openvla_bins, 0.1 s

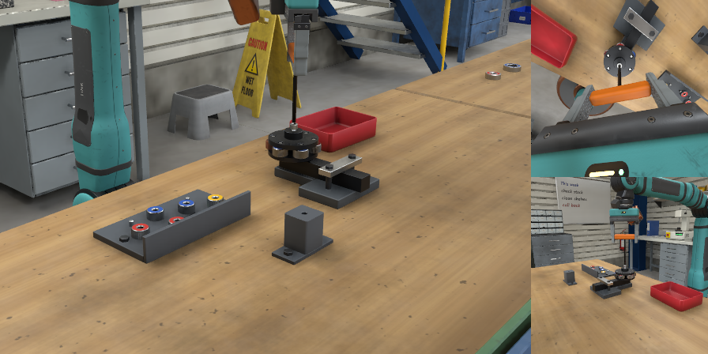R 51 -190 1201, -2 92 38, 8 38 -92, 83. Camera 483, 1 -93 -38

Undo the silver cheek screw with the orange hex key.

128 130 129 128 128 128 170
